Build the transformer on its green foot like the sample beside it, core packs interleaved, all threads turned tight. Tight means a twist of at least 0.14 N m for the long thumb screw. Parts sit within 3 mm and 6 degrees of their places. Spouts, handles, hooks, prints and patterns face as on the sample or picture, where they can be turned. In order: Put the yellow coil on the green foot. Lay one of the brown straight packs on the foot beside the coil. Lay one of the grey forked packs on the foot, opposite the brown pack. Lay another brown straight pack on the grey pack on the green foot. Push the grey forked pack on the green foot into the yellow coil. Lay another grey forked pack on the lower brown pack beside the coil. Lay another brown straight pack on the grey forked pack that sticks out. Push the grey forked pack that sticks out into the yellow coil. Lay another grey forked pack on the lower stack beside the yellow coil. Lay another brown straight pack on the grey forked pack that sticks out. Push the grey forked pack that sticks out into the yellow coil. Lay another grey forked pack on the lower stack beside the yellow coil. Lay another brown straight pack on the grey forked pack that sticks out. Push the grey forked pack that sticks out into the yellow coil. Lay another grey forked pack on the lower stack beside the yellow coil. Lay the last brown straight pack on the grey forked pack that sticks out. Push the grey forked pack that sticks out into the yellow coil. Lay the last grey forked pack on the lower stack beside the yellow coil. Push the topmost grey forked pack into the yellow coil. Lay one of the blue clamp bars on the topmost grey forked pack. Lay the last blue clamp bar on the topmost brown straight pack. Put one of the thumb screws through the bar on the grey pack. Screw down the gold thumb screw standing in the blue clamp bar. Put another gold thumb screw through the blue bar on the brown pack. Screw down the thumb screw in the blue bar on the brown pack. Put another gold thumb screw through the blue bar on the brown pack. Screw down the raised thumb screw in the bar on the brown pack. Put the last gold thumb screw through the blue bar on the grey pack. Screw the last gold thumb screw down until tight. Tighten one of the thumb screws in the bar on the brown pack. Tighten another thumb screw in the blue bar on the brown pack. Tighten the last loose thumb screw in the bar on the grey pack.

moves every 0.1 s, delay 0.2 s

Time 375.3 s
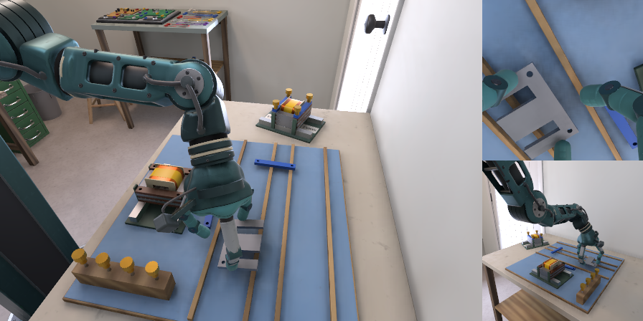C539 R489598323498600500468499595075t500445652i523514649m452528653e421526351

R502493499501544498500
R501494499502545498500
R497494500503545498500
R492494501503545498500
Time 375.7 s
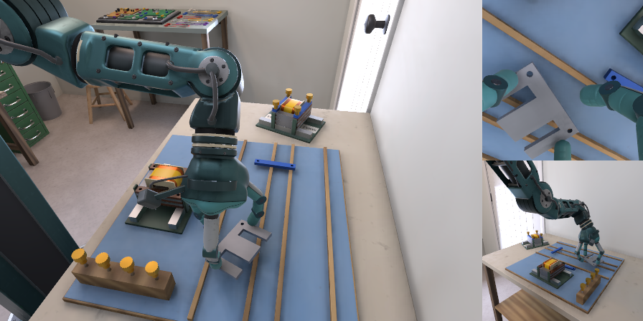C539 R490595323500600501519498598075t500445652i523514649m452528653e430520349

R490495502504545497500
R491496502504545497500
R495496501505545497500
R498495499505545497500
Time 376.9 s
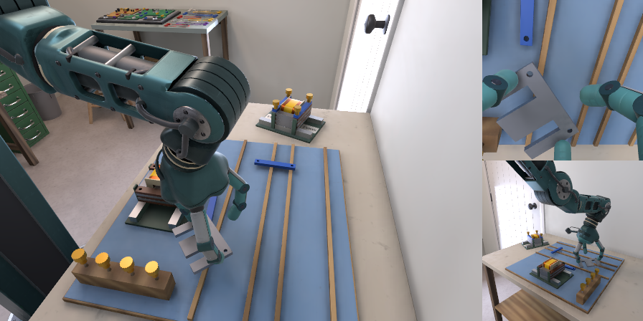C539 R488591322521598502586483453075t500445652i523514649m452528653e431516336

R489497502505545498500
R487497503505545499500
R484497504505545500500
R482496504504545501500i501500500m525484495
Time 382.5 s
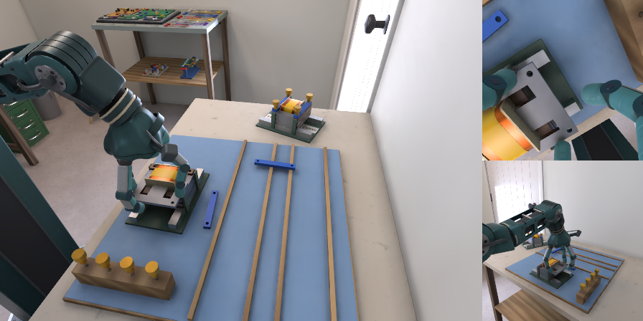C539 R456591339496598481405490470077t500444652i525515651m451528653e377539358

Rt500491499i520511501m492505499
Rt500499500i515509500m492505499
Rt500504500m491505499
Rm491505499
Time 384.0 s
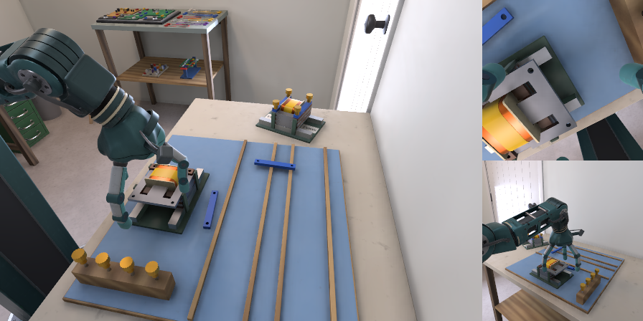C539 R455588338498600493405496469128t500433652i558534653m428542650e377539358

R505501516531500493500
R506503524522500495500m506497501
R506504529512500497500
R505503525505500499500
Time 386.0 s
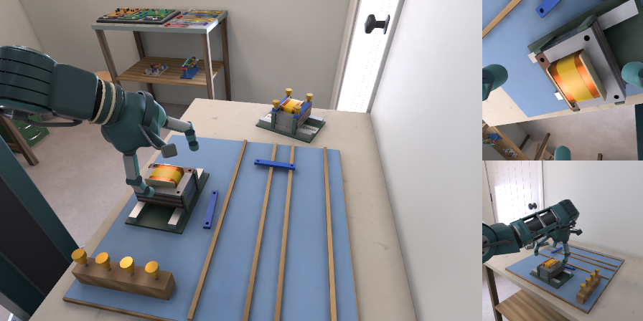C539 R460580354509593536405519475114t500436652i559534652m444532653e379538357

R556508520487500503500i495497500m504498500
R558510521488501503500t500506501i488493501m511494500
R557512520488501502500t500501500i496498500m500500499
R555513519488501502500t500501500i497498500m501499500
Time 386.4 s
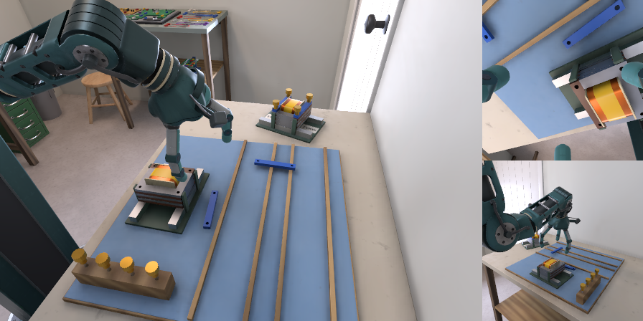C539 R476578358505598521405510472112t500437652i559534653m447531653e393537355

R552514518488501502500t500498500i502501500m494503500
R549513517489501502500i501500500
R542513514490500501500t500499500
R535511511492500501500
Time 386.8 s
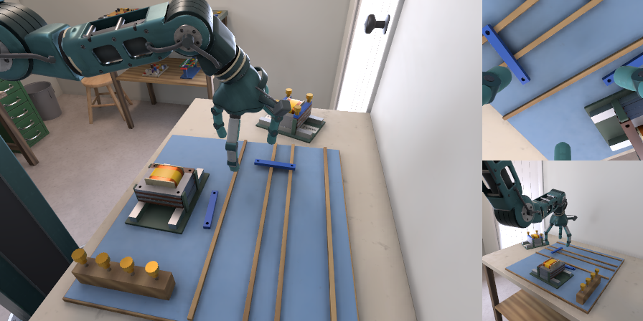C539 R501584366500600502404500473105t500439653i553531653m448530653e416529358

R524509507495500500500
R514505504497500500500
R505504502
hold
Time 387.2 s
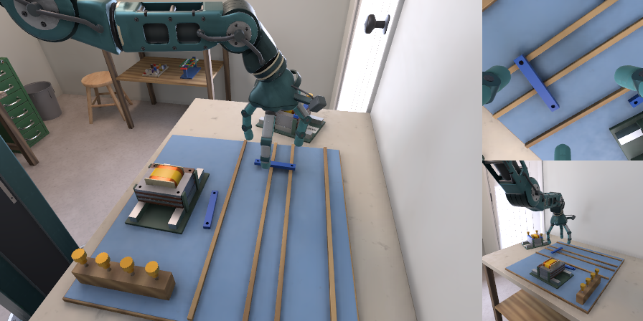C539 R513588370498600493404496473107t500438653i553531653m447531653e433518363

hold
hold
hold
hold
R500505500e500506500
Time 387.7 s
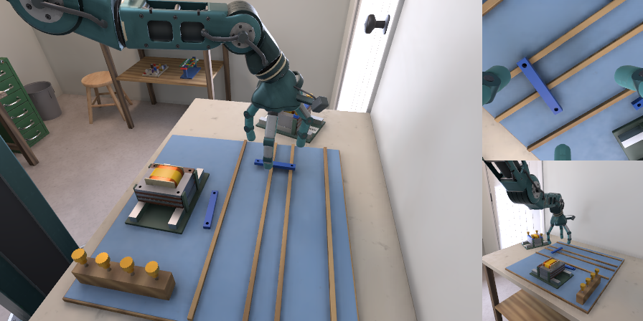C539 R515588371498600491404495473107t500438653i553531653m447531653e435516364

R500513500e500514500
R500520500e500521500
R501522500e500523500
R501519500e500520500
R500510500e499512500
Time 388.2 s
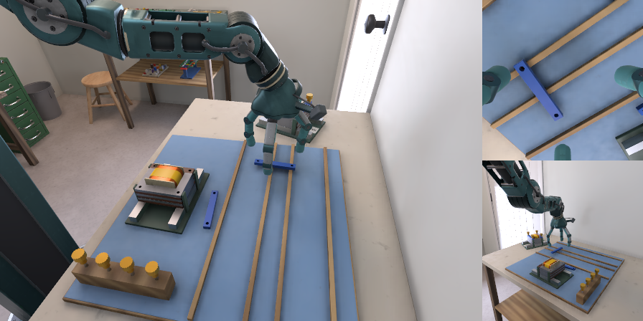C539 R515593371498600492404495473107t500438653i553531653m447531653e435520364

hold
hold
hold
hold
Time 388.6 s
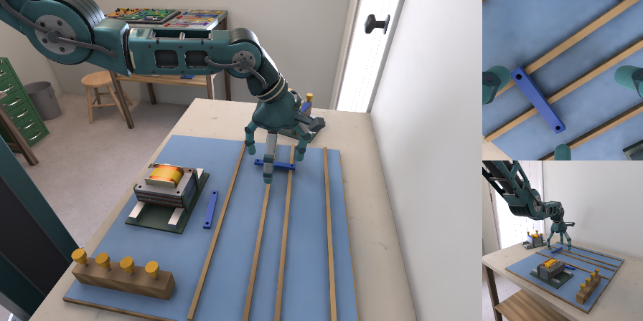C539 R515598371498600492404496473107t500438653i553531653m447531653e435526364

R500505499
R499508498500500499500
R499509498
R499507499
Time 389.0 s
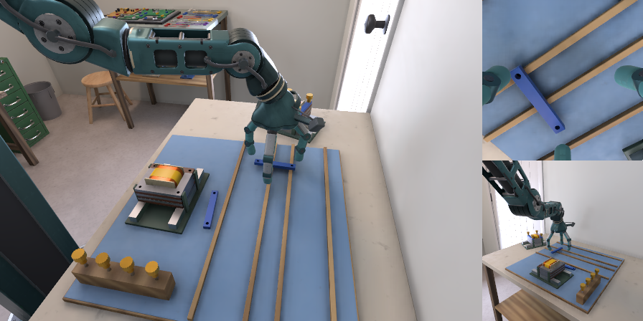C539 R515599371498600491404495473107t500438653i553531653m447531653e435526364

R501505500
R500504500t500504500i499499500m502499500
Rt500510500i494496500m507496500
R500502500t500512500i491495500m510494500
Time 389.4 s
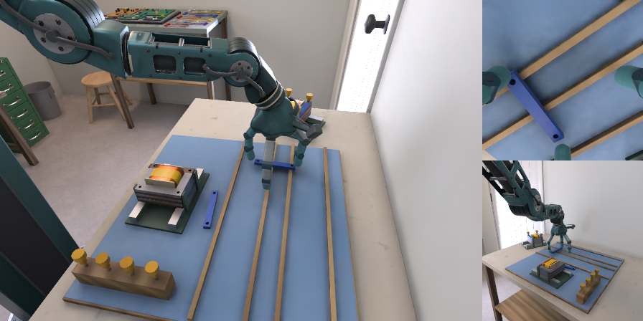C539 R514602370499600492404496473107t500438653i553531653m447531653e435526364

Ri491495500m510495500
Rt500499500i497498500m505497500
R499502499t500506499i491495499m513493499
Rt500513498i484491497m520488497
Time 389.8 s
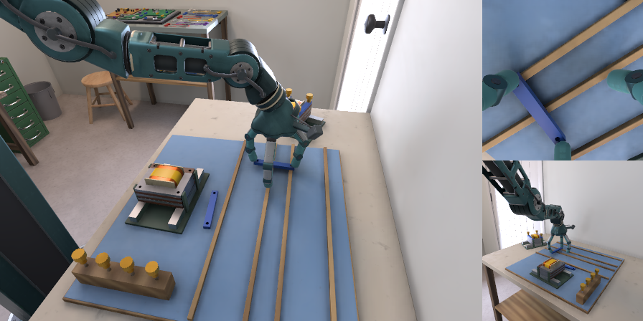C539 R515602370499600492404497473092t500446653i546527653m451528652e436525364

Rt500515498i484491497m521488497
Rt500522497i484491496m526485495
hold
Rt500521497i495497499
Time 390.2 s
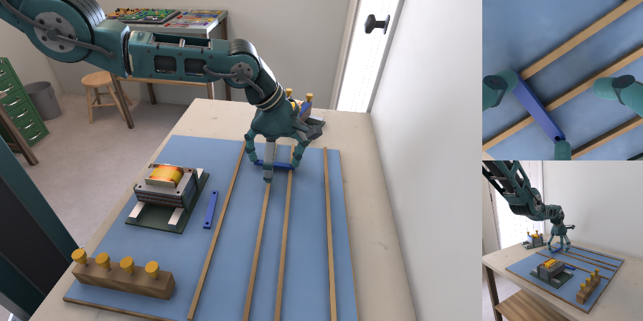C539 R515602370499600492404497473082t500445652i532519651m452528652e436525364

Rm527484495
R500500499
R500499499
R500497499
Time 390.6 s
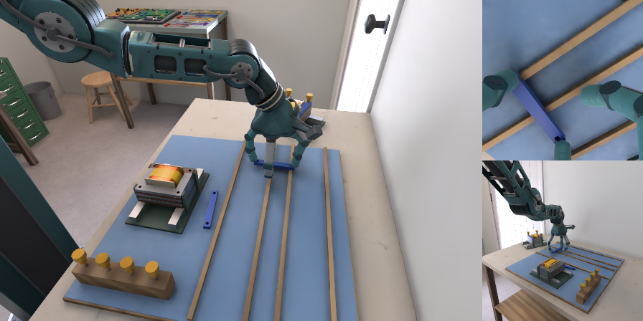C539 R515602370499600492404497473075t500446652i524514649m452528652e436525364

R500495500
R500492500
R499489500
R500489500
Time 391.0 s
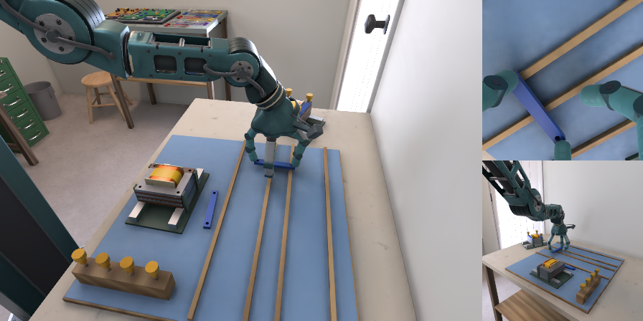C539 R515601370499600492404496473075t500446652i524514649m452528652e435526364

R500491500
R500494500
hold
Rm526483495
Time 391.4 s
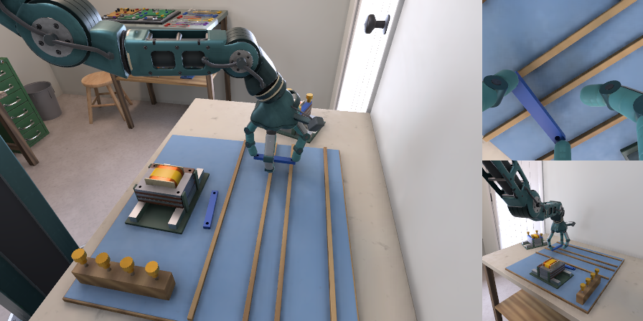C539 R515598370499600491404497473075t500446652i524514649m452528652e434527364

Rm526483495
R499499500m526483495
R496494498m526483495
R490488495m526483495
R478482488m526483495
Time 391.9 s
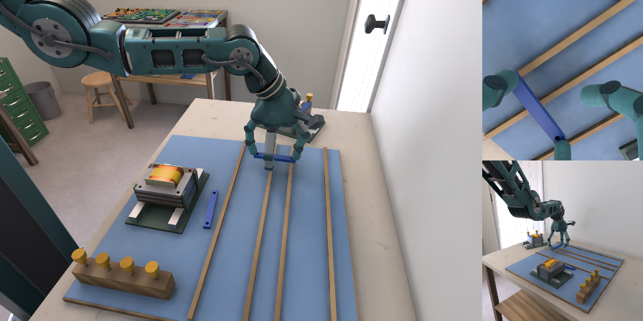C539 R514597370499600491404496473075t500446652i524514649m452528652e433527364

R465481481m526483495
R455481475499500501500m526483495
R449483472499499501500m526483495
R446486471m526483495
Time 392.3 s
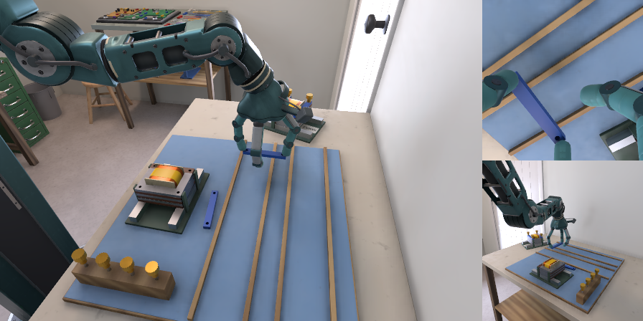C539 R506590366499600492404497473075t500446652i524514649m452528652e424535361

R444488470m526483495
R444491469499499502500m526483495
R444494469m526483495
R445499470m526483495
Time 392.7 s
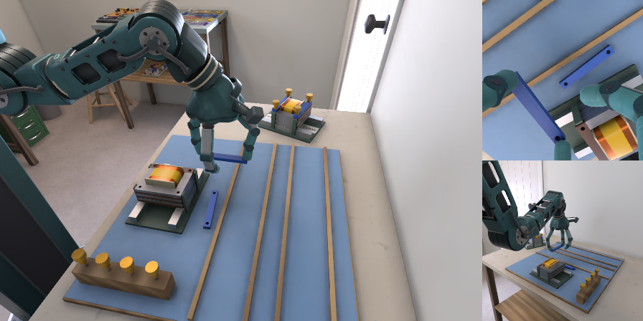C539 R485584354499600491404497472075t500446652i524514649m452528652e405544357

R448504471m526483495
R460510478m525482495
R476513487m525482495
R490510494499499501500m525482495
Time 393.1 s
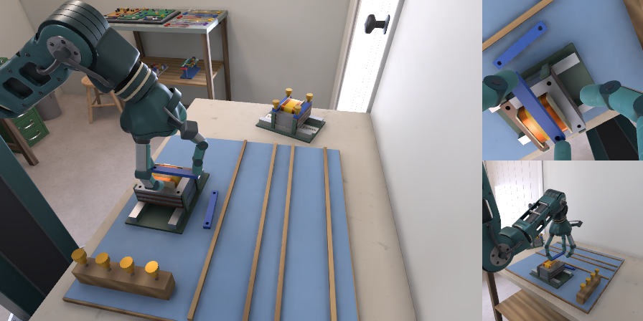C539 R462583342498600491404496471075t500446652i524514649m452528652e386548356

R498505498m525482495
Rm525482495
Rm525482495
R500500501m525482495
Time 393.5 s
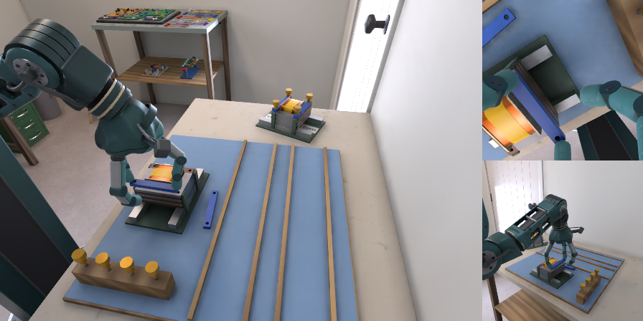C539 R455586338498599490405495470075t500446652i524514649m452528652e380549357

R500502503m525482495
R501505504m525482495
R501506504m525482495
R501506504m525482495
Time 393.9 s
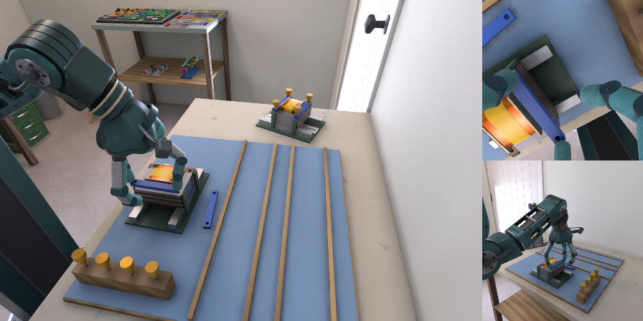C539 R456587339498599490405495470075t500446652i524514649m452528652e380549357

R500505502m525482495
R500503501m525482495
R500502500m525482495
Rm525482495
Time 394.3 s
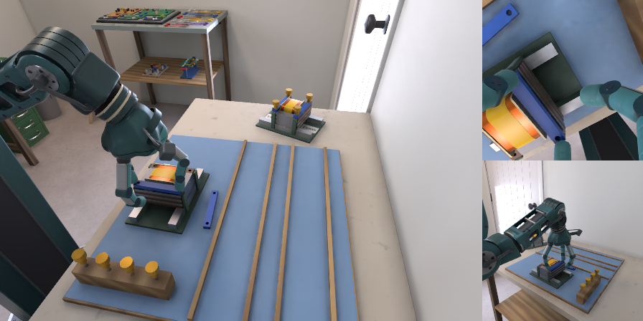C539 R456589340497599490405494470075t500446652i524514649m452528652e379549358

Rm525482495
Rm525481495
Rm525481495
Rm525481495
Rt500516498m519486497
Rt500505500m506495500
Rt500499500i500500501m499500500
Rt500498500i501501502m499501500
Rt500497500i502501502m498501500
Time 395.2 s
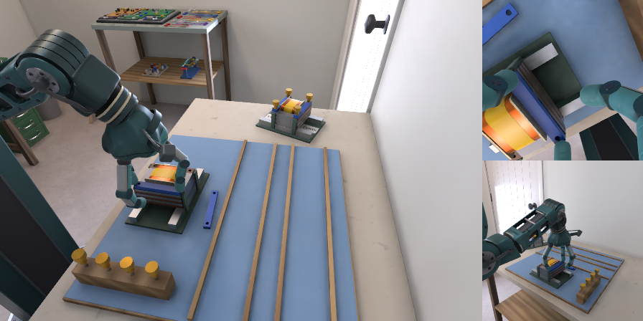C539 R456590340498599490405495470075t500446652i524514649m452528652e379549358

Rt500497500i503502502m497502500
Rt500493500i508505502m494504500
Rt500492500i519511502m494504500
Rt500493500i521512501m496502500
Rt500498500i518510500m501500500
Rt500503500
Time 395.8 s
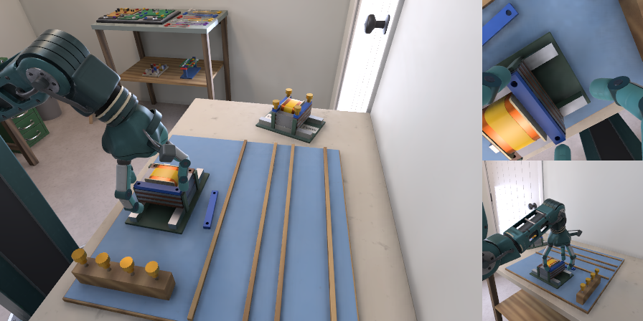C539 R456590340498599490405495470095t500437652i536521653m446531652e379549358

Rt500504500i506503500m503498500
Ri503502500
hold
Rt500501500
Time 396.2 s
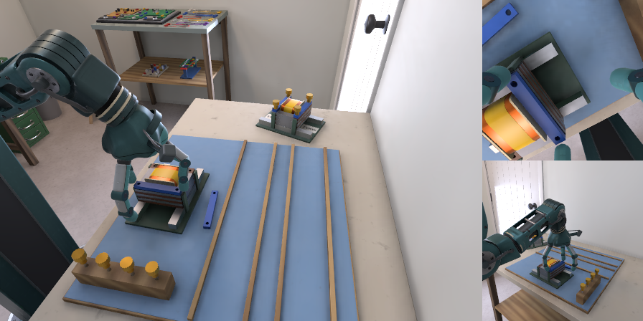C539 R456590340497599490405495470103t500438652i550529653m447531652e379549358

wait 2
R501492498t500499500i502501500m499501500
R504485496500499500500
R519490489501492500500i502501500
R534501485501482500500t500499500
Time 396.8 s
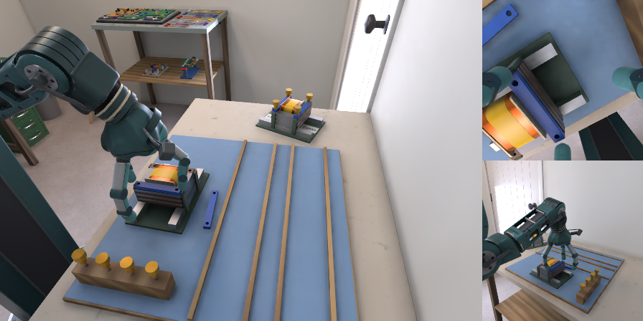C539 R456588340498599490405495470104t500439652i552530653m448530652e379549358

R543508488501469501500
R544511496501460501500
R542510501501456499500
R538508503500455497500
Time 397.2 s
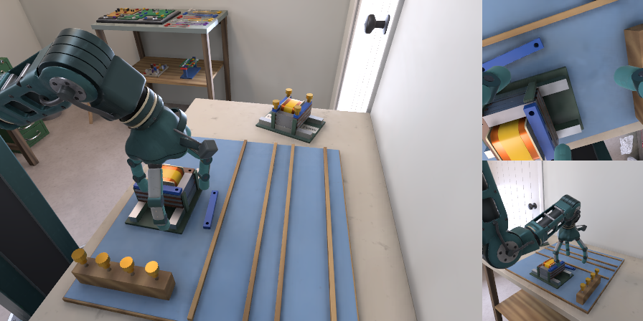C539 R470588335500600491419494442106t500438652i553531653m447531652e393547353

R536507503499455496500
R537506502498455496500
R536505502496455496500
R534505502495455496500
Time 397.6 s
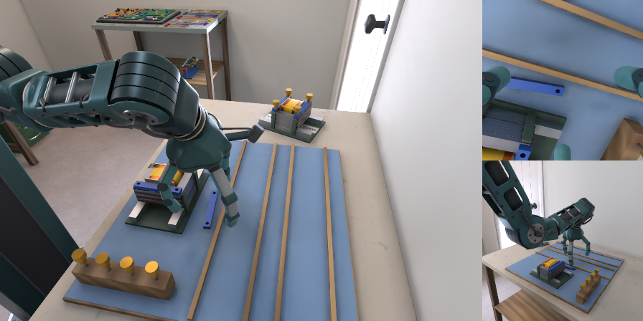C539 R484592336507599492462495408106t500438652i553531653m447531652e411541346

R529505503494455497500
R524504503493455498500
R514503505492456499500
R505503506492456501500
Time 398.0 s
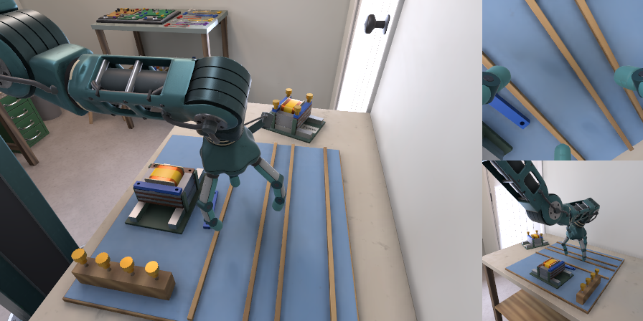C539 R499594337518598493532488406106t500438652i553531653m447531652e430529343

R496504507492456502500
R492503507491456502500
R491504507491456503500
R493503507491456504500
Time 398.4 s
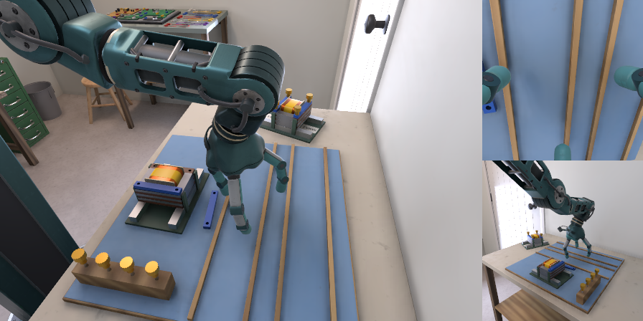C539 R501595339521598494581480445106t500438652i553531653m447531652e441519345

R495503506492456504500
R497504505492456504500
R498504505493456504500
R498504505493456505500
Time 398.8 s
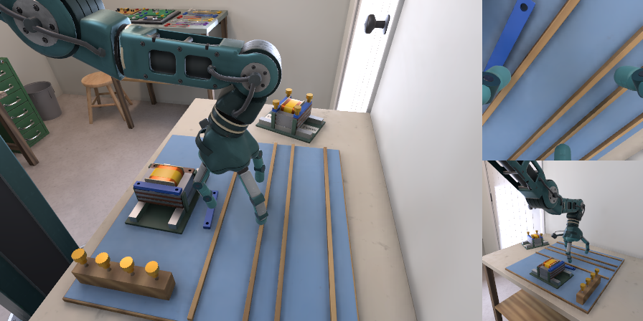C539 R499597342520598495598480499106t500438652i553531653m447531652e441519351

R490505506494456506500
R482506506496459506500
R477507506498469506500
R480506505499481505500
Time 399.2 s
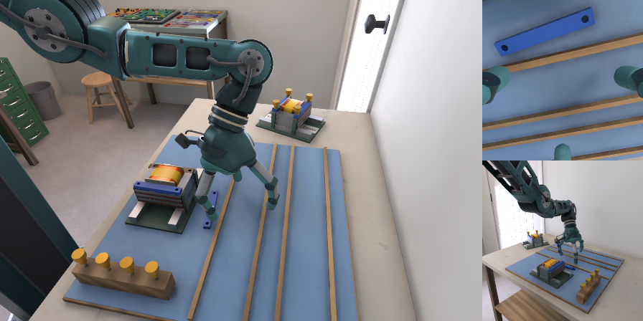C539 R496599344514599497576491564106t500438652i553531653m447531652e438523357

R488504503500491503500
hold
R500500500
hold
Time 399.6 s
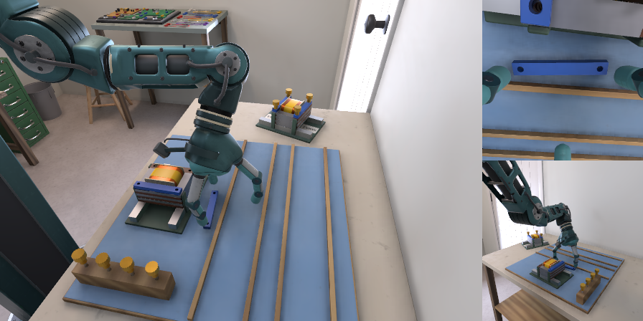C539 R489601346509600499558495581106t500438652i553531653m447531652e429531359

hold
R500503500
R501506499
R501507499
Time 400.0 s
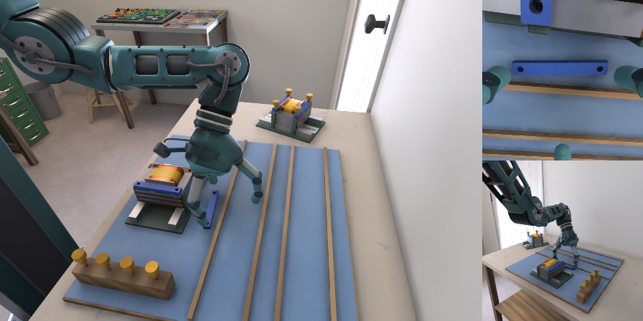C539 R489601346509600499558495581106t500438652i553531653m447531652e429531359

R501507500
R500506500
R500504500
hold
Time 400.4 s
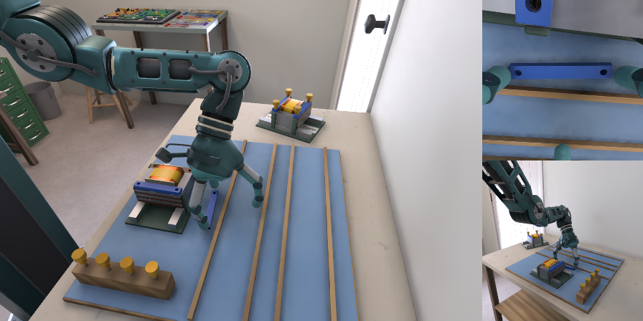C539 R489604346509600499558495581106t500438652i553531653m447531652e430530359

hold
hold
Rt500506500i496498500m505497500
Rt500512500i491495500m510494500
R500501500t500512500i490494500m510494500
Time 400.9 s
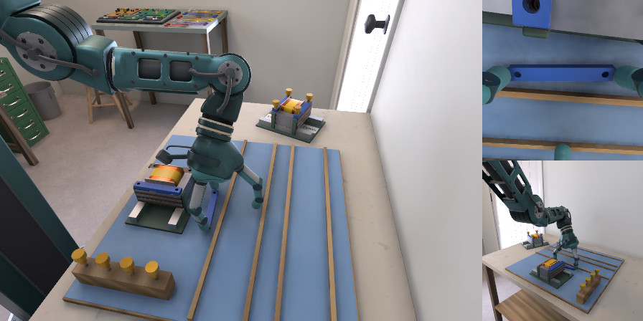C539 R489604346509600499558495581106t500438652i553531653m447531652e430530359

Rt500501500i497498500m503498500
Rt500506499i489493499m509495499
Rt500513499i480489498m516491498
Rt500515499i479488497m517490497
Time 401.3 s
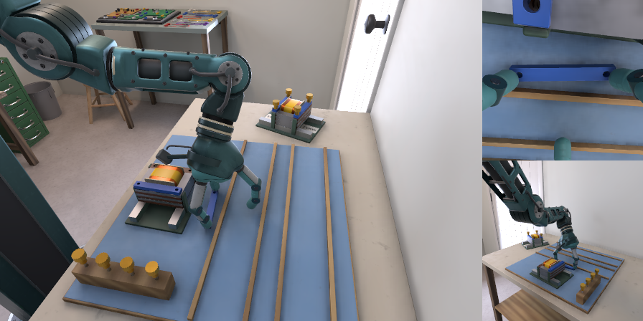C539 R489604346509600499558495581091t500446653i549528653m456525652e431530359

Rt500521497i474485495m516490496
hold
hold
Rm501499500
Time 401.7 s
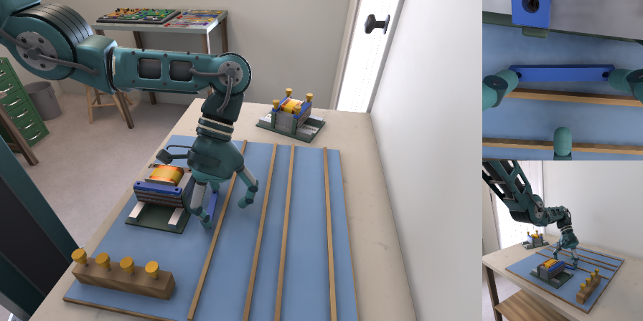C539 R489604346509600500558495581078t500446652i548528653m472516650e431530359

hold
hold
R500500500
R500499500
R500497500
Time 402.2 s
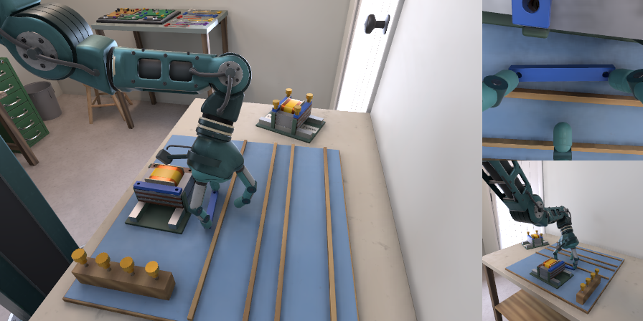C539 R489604346509600500558495581074t500446652i548528653m477513648e431530359

R500494500
R500492500
R500490500
R500490500
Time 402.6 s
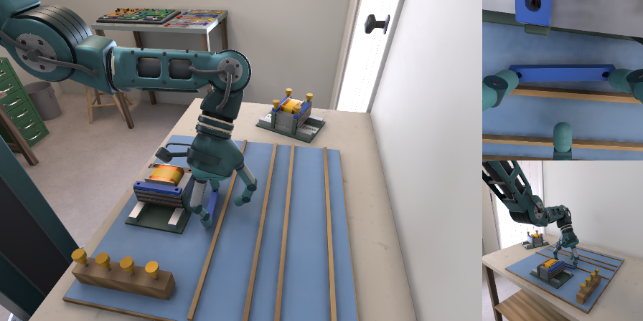C539 R489603346509600500558495581074t500446652i548528653m477513648e430530359

R500490500
R500494500
hold
hold
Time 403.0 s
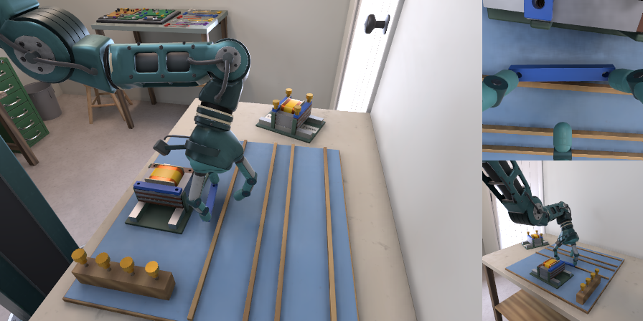C539 R489599346509600500558495581074t500446652i548528653m477513648e429531359

hold
R502491507500496500500
R503482516500489500500
R497476527500476499500
R488475534500464499500
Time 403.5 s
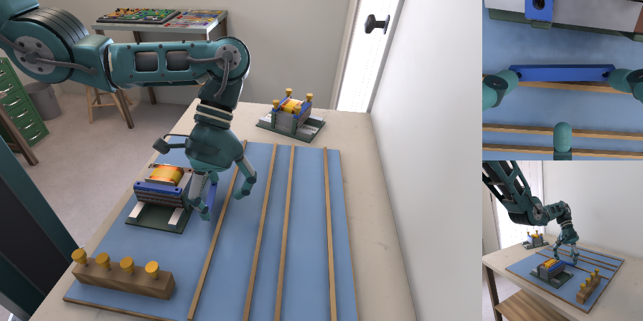C539 R489599346509600500558495581074t500446652i548528653m477513648e429531360

R479476535500457500500
R474479532500455500500
R470485528500454500500
R469490526500454500500
